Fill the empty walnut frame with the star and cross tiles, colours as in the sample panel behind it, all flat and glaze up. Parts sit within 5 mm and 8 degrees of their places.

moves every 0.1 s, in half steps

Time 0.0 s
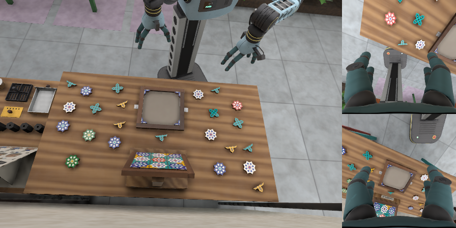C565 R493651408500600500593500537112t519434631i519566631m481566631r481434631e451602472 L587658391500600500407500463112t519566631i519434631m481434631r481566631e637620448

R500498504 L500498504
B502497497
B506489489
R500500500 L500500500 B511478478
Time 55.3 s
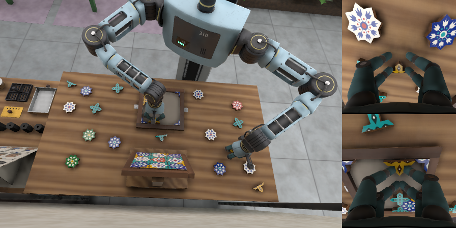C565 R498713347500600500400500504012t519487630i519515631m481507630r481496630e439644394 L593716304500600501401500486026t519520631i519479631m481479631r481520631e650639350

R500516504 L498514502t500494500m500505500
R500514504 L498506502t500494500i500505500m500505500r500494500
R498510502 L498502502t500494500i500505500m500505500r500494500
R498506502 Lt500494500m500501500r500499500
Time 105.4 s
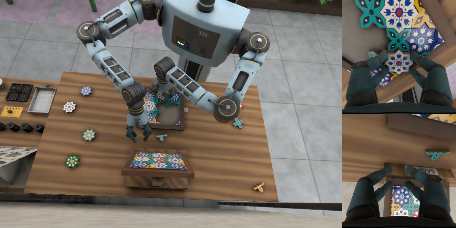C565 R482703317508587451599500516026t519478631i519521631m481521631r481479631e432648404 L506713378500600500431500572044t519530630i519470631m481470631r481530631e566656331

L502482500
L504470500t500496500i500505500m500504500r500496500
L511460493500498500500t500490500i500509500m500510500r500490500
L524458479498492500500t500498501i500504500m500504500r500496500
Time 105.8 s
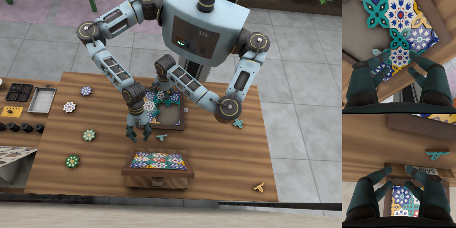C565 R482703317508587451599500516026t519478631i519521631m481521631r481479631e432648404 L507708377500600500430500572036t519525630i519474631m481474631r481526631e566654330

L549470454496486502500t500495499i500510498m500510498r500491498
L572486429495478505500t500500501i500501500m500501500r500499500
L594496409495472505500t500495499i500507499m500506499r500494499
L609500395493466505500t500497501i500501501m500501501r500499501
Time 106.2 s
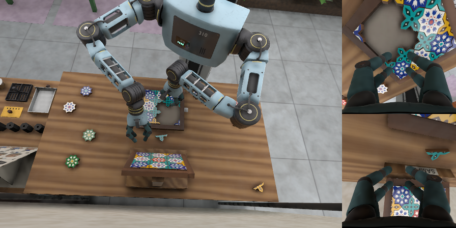C565 R482703317508587451599499516026t519478631i519521631m481521631r481479631e432649404 L519705364497600497421499562028t519523631i519479630m481479630r481522630e581651324

L616500386491464505500t500497500i500505500m500504500r500496500
L619500383491462505500t500501501i500499501m500498501r500502501
L619500383490462503500t500499500m500499501r500501501
L619500383488462501500t500499500
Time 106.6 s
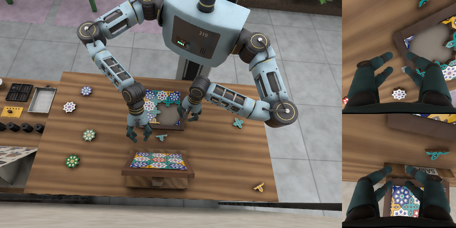C565 R483703317508587451599500516026t519478631i519521631m481521631r481479631e432649404 L540705344494599491409499543026t519522631i519479631m481479631r481522631e612648325

L619500383488464501500t500499500
R502500502 L619500383488464501500
R514498502 L619500383488462501500
R530500502 L619500383488462499500
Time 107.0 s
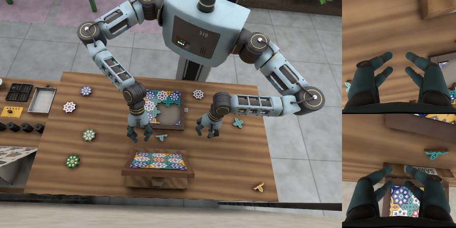C565 R484703317508587451599500516026t519478631i519521631m481521631r481479631e432649404 L560705323495598483402499522026t519521631i519479631m481478631r481522631e636643337

R561504501e526500465 L619500383488462499500
R589510500 L619500381488462499500
R605514500 L619500381486462500500
R605516500 L619500381486462498500
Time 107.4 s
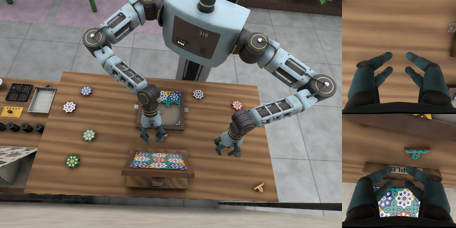C565 R499705316508587451599500516026t519478631i519521631m481521631r481479631e438650397 L581705302500597476400499499026t519521631i519479631m481478631r481522631e648639348

R579516501 L617500384486464498500
R551514502 L617498384488464497500
R523510503 L615498384488464497500
R506508503 L616498386487462495500
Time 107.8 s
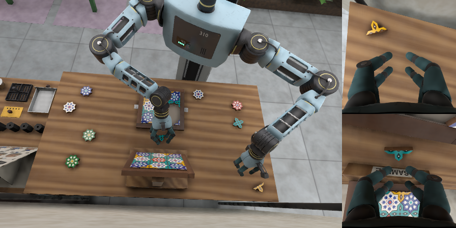C565 R508707316508587451599500516026t519478631i519521631m481521631r481479631e444652391 L601705281506596471403499477026t519521631i519479631m481478631r481522631e650638351

R500504502500500500500 L608500393487464495500
L599502402487468495500
R500500502 L579504420489474495500
L562504440491480495500
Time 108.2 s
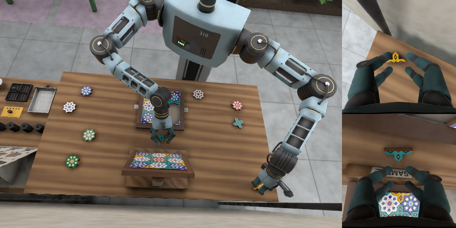C565 R508708316508587451599500516026t519478631i519521631m481521631r481479631e444652391 L618706265514594468408500460026t519521631i519479631m481478631r481522631e648639348

L540506463
L524508479496492496500
L511510491e493498489
L504510498
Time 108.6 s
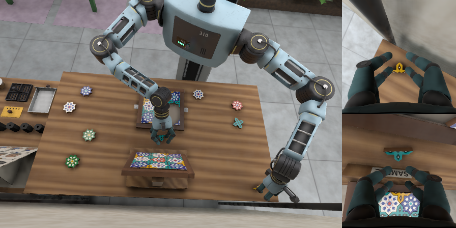C565 R508708316508587451599500516026t519478631i519521631m481521631r481479631e444653391 L622708261517593467410500456026t519521631i519479631m481478631r481522631e646640346

R498500502 L500506500498500500500
hold
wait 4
R498498504 L498498504
R496498504 L496496504
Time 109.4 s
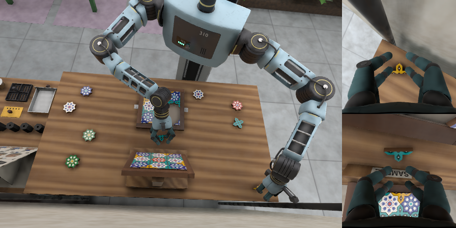C565 R508708316508587451599500516026t519478631i519521631m481521631r481479631e444652391 L622709260516593466410500456026t519521631i519479631m481478631r481522631e646640346

hold
hold
hold
hold
R498516502
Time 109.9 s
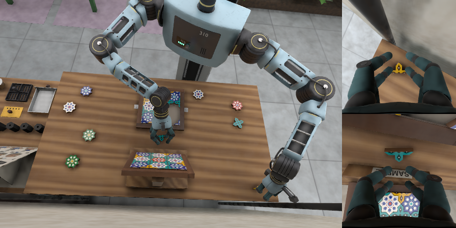C565 R508708316508587451599500516026t519478631i519521631m481521631r481479631e444652392 L622709261516593466410500456026t519521631i519479631m481478631r481522631e646640346

R498534502
R498540502
R500534504t500505500i500496500m500496500r500504500
R500524504
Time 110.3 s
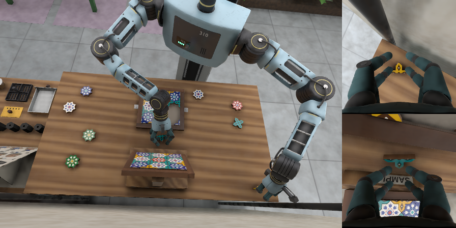C565 R507714316508587451599500516025t519479631i519521631m481521631r481479631e445655392 L622709261516593466410500456026t519521631i519479631m481478631r481522631e646640346

R500514504t500505500i500496500r500504500
R500508502t500505500i500496500m500496500r500504500
Rt500505500i500496500m500496500r500504500
Rt500505499i500496500m500496500r500504500
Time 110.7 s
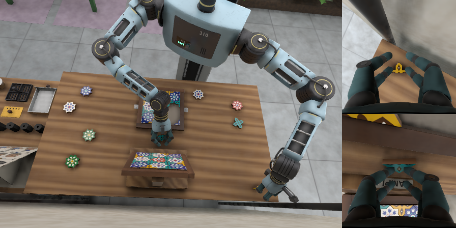C565 R508716316508587451599500516015t519485631i519516631m481516631r481484631e445656392 L622709261516593466410500456026t519521631i519479631m481478631r481522631e646640346

Rt500500499i500501500m500496500r500504500
Rm500496501r500504501
Rt500499500m500496501r500504501
Rm500496500r500504500
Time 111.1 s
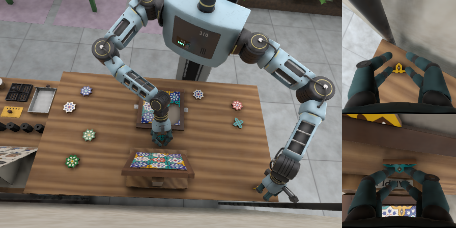C565 R508716316508587451599500516016t519485631i519518631m481511631r481489631e445657392 L622709261516593466410500456026t519521631i519479631m481478631r481522631e646640346

Rm500494500r500506500
Rm500494500r500506500
Rt500502499i500498499m500498499r500502499
Rt500506498i500491497m500493496r500507496
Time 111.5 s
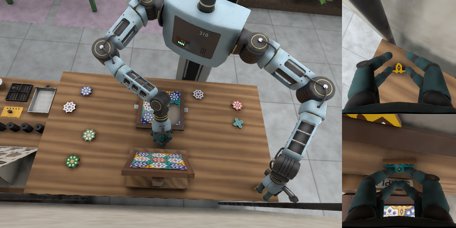C565 R508716316508587451599500516016t519485631i519517631m481507632r481493632e445657392 L622709261516593466410500456026t519521631i519479631m481478631r481522631e646640346

R498498502t500510496i500485495m500487493r500513493
R498486502t500511496i500483494m500485492r500515492
R498472504t500511496e496482496
R499458506500492500500
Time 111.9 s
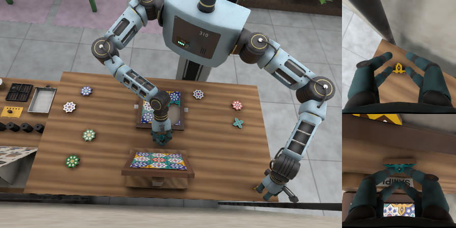C565 R507714316508587451599500516012t519487630i519515631m481506630r481494630e445656392 L622709261516593466410500456026t519521631i519479631m481478631r481522631e646640346

R499452510500478500500
R500458518500454500500
R501468526500430500500
R502482534500408500500
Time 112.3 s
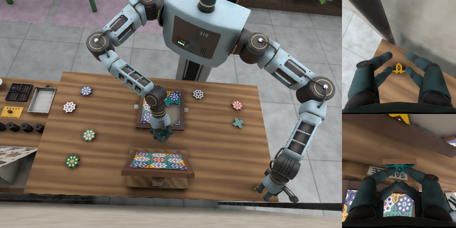C565 R508708319519587454592500538012t519487630i519516631m481506630r481494630e440651394 L622709261516593466410500456026t519521631i519479631m481478631r481522631e646640346

R502490536500394500500
R502496538500386498500
R504498538500382498500
R504500538500382498500
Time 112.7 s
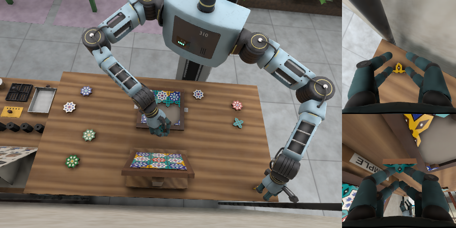C565 R509707325542587475550500587012t519487630i519516631m481506630r481494630e437650398 L622708261516593466410500456026t519521631i519479631m481478631r481522631e646640346

R509498539500380498500
R509498539502382498500
R511498539502380498500
R511498539500382498500
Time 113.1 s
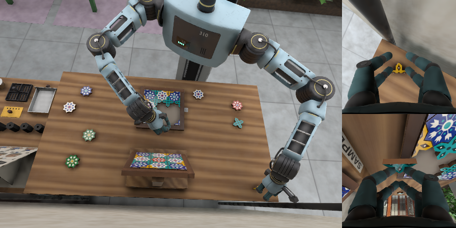C565 R510707332549587510481500598012t519487630i519516631m481506630r481494630e443652392 L622709261516593466410500456026t519521631i519479631m481478631r481522631e646640346

R511498541500382500500
R511498541500382500500
R511498541500382500500t500509497i500483493
R511500539500390500500
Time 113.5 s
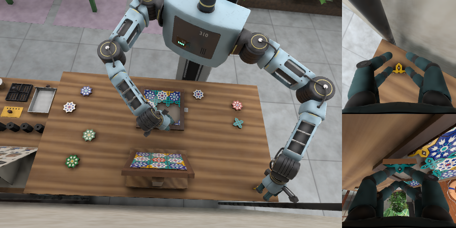C565 R512706340531586540421501561012t519487630i519516631m481506630r481494630e455651383 L622709261517593466410500456026t519521631i519479631m481478631r481522631e646640346

R510502535500400502500
R507504529498420502500
R505504524498438502500
R502506516498460500500
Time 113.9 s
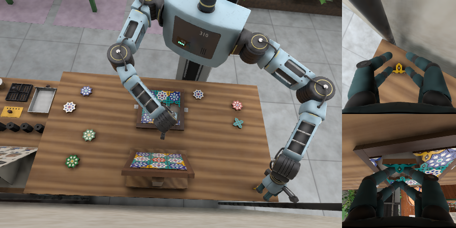C565 R513707345507587550401500513012t519487631i519515631m481506630r481494630e464649379 L622709261516593466410500456026t519521631i519479631m481478631r481522631e646640346

R501508512500476500500
R501508506
R500506504
R498504502
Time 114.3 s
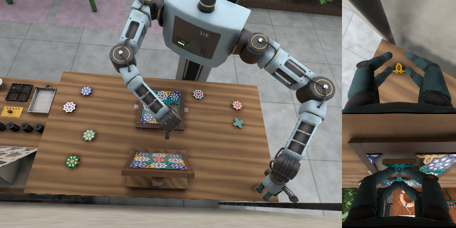C565 R513708346502586550400500503012t519487631i519515631m481506630r481494630e466650378 L622709261516593466410500456026t519521631i519479631m481478631r481522631e646640346

hold
R498502504
hold
hold
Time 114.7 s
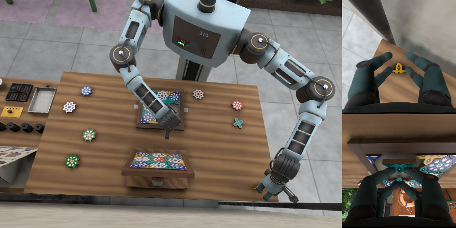C565 R513709346502586550400500503012t519487631i519515631m481506630r481494630e465650379 L622709261516593466410500456026t519521631i519479631m481478631r481522631e646640346

hold
R500502502 L500516502
R500506502 L500532502
R500514502 L500540502
R500518502 L498534502t500495500i500505500m500506500r500495500
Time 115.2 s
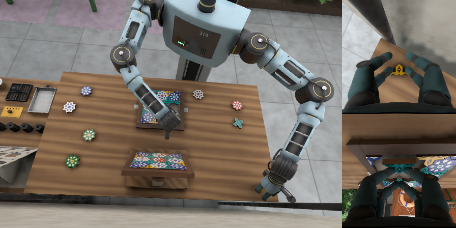C565 R513710346502586550400500503012t519487631i519515631m481506630r481494630e466650378 L622713260517593467410500456026t519521631i519479631m481478631r481522631e645641345

R500518502 L498522502
R500516504 L498512504t500495500i500505500m500506500r500495500
R498514504 L498506504t500495500i500505500m500506500r500495500
R498510504 L498504504t500495500i500505500m500506500r500495500
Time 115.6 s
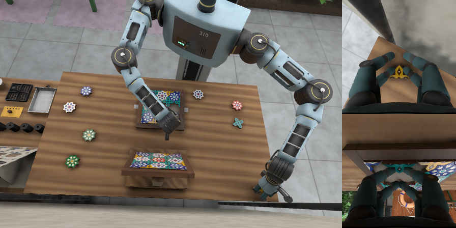C565 R514713346502586550400500503012t519487631i519515631m481506630r481494630e467652379 L622716260517593466410500456015t519515631i519484631m481484631r481517631e645642345

R498506502 Lt500495500i500505500m500501500r500497500
Rt500507497i500487495m500489495r500511495 Lt500495500i500505500r500500499
Rt500502499i500496498m500496498r500504498 Lt500495500i500505500m500500499r500500499
R500498502t500499500i500501500m500501500r500499500 L500500502t500495500i500505500
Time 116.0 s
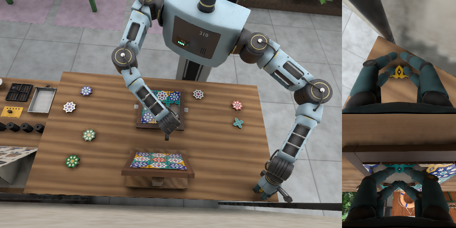C565 R513714346502586550400500503013t519486631i519516631m481506630r481494630e467652379 L622717261516593466410500456003t519509631i519490631m481485632r481517631e645642345

R500496502t500497500i500503500m500503500r500497500 Lt500495500i500505500
R500492502t500495500i500505500m500505500r500495500 Lt500499499i500502499m500503499r500497499
R500482502500498500500t500492500i500508500m500512500r500488500 Lt500496497i500507496m500509497r500492497
R496468504t500495500i500506500 Lt500497498i500506497m500508498r500492498
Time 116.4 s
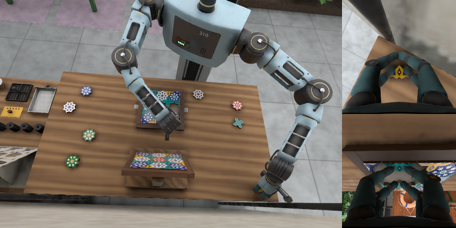C565 R514713346502587550400500503023t519481631i519521631m481511630r481489631e467652379 L622717261516593466410500456000t519506631i519493631m481486631r481516631e645642345

R485456506498502500500t500485500i500515500m500520500r500480500 Lt500498499i500503498m500505498r500495498
R465450508496504500500t500487500i500513500m500519500r500481500 L498496502r500495499
R429446512492508501500i500509500 L498484502
R394448520488512501500m500508500r500492500 L496470504500502500500
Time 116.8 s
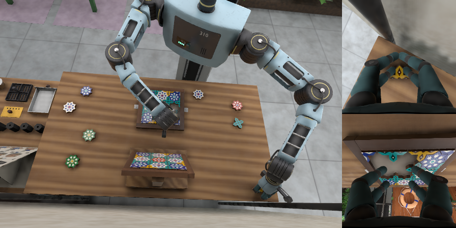C565 R508705347502588548400500504050t519467631i519534631m481531631r481469631e459648380 L622716260516593467410500456000t519506630i519493630m481486631r481516631e645642345

R360462526484516502500 L489456513500514500500
R339480533482520502500t500499500 L477450527500530500500
R327492532482520502500 L451454548500556500500
R325498532482522504500 L430464571500578500500
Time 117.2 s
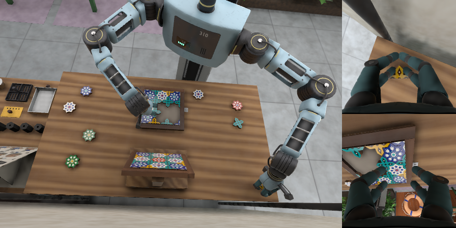C565 R482700351506593537401500515052t519466631i519534631m481534631r481466631e438643395 L618709264511593464404500471000t519506630i519493630m481486631r481516631e649639349

R325498532482522504500 L406478591500592500500
R323498535481520506500 L389488605500596500500
R323500533481520506500e446482605 L380496613500594502500
R323500533481520508500 L377498617502588502500
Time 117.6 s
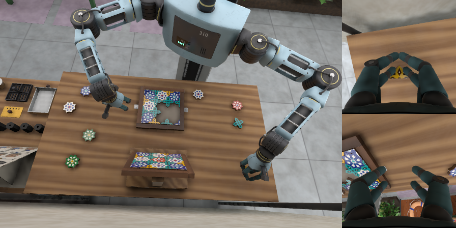C565 R452700356508596525404501528052t519465631i519534631m481534631r481466631e425641415 L600706281491592463403501526000t519506630i519493630m481486631r481516631e654636357

R323500533481520508500 L377500617502580502500
R323500533481522510500 L377500617502576502500
R323500533481522510500 L377500617502570502500
R327500532481520510500 L377500617502568502500
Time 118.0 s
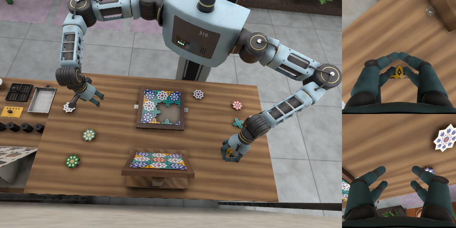C565 R421700360507599513408501540052t519465631i519534631m481534631r481466631e420639430 L578706301476593471425501566000t519506630i519493630m481486631r481516631e654636357

R336502531483518510500 L376500615502564502500
R352502529485518512500 L376500615502562502500
R380504524487514510500 L377500617502558502500m500505499e441524426
R408506519491512509500 L377500617502556500500e426526416
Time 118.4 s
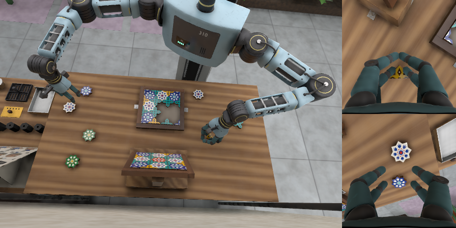C565 R395701365503600503413501550052t519465631i519534631m481534631r481466631e419640435 L556706321467593482454501589000t519506630i519493630m481486631r481516631e647641348

R439510513 L376500615502554500500
R464512506496504504500 L378500615502552500500
R484512504 L388500608502546502500
R496508502 L399500598500540502500m500505498
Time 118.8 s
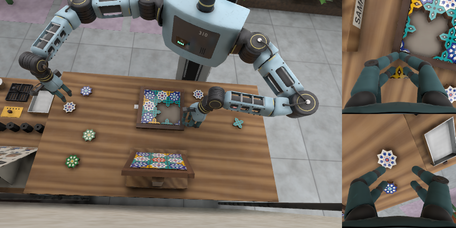C565 R386703366501600500415500552052t519465631i519534631m481534631r481466631e419640435 L534706341464593494484500599000t519506630i519493630m481486631r481516631e629646332

R500506502 L419504580500532502500
L437506562500524502500
L460508541502516502500
L477510525500510502500
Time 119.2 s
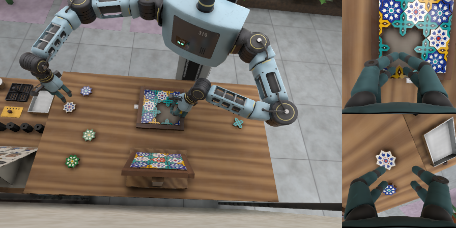C565 R386704366500600500415500552052t519465631i519534631m481534631r481466631e419640435 L522707352463593500500500600000t519506630i519493630m481486631r481516631e614651326

L491510511
L498510504500502502500
hold
hold
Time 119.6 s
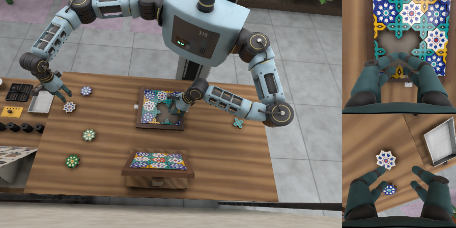C565 R386704366500600500415500552052t519465631i519534631m481534631r481466631e419640435 L520709354463593501502500600000t519506630i519493630m481486631r481516631e612652326

L502502500
hold
L502500502
hold
hold
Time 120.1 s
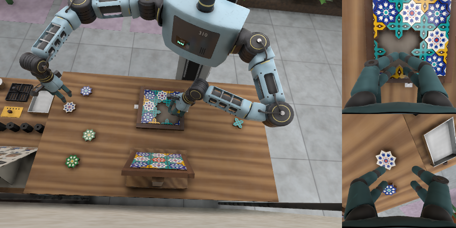C565 R386704366500600500415500552052t519465631i519534631m481534631r481466631e419640435 L520709354463593501502500600000t519506630i519493630m481486631r481516631e612652326

hold
hold
R504498502 L504500500
R506498501 L506500499
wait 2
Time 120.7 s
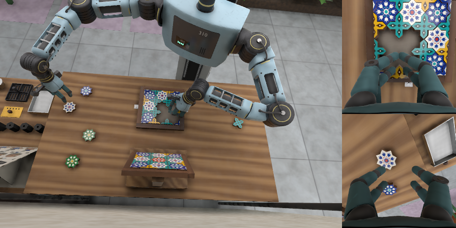C565 R387704366500600500415500552052t519465631i519534631m481534631r481466631e419640435 L521709354462593501502500600000t519506630i519493630m481486631r481516631e613652326

hold
L502504498
L504508498500502500500
L504514498
L504516500
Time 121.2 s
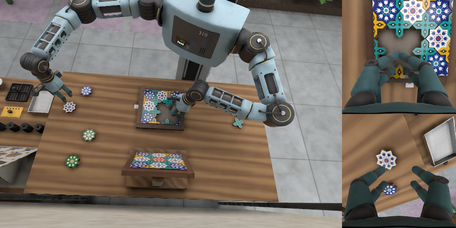C565 R387704366500600500415500552052t519465631i519534631m481534631r481466631e419640435 L521711353463593501503500600000t519506630i519493630m481486631r481516631e613653326

L502518500
L502518502e496504500
L502514502e498498498
L502510502e498502500
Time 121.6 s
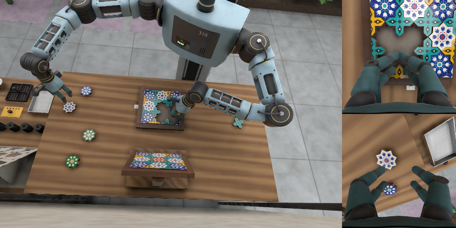C565 R387704366500600500415500552052t519465631i519534631m481534631r481466631e419640435 L521714353463593501503500600000t519506630i519493630m481486631r481516631e613654327

Le498500500
hold
Lt500502500i500499500m500502499r500497499
Lt500509501i500492501m500497500r500501500
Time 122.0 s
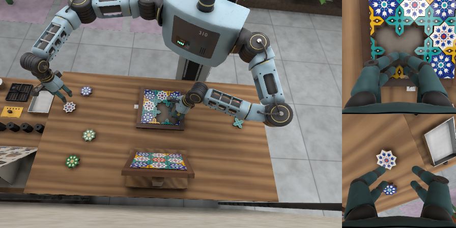C565 R387704366500600500415500552052t519465631i519534631m481534631r481466631e419640435 L521715353463593501503500600000t519506630i519493630m481486631r481516631e613654327

L502496500t500514501i500487501m500494500r500504500
L502494500m500494500r500505500
L502482500t500507500
L504470500500498500500t500503500i500496500m500497500
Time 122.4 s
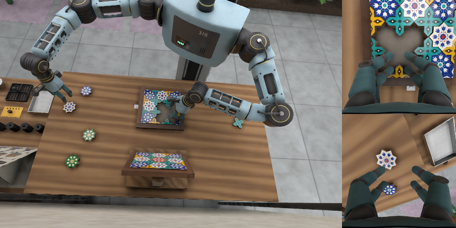C565 R387704366500600500415500552052t519465631i519534631m481534631r481466631e419640435 L521714353463593501503500600023t519520631i519481631m481480631r481520631e613653327

L513458492500492498500
L526450481500482496500t500501500
L549446458501466492500
L571446437501448488500
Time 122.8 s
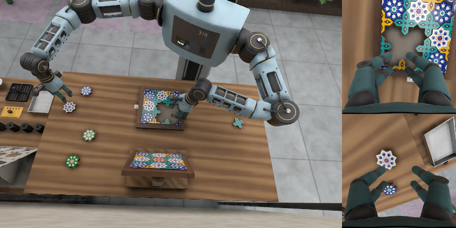C565 R387704366500600500415500552052t519465631i519534631m481534631r481466631e419640435 L525705350465594498493500600026t519521631i519479631m481479631r481521631e617649327

L595462416504432485500
L609480403506420483500
L617494394508414481500
L620500391510410481500
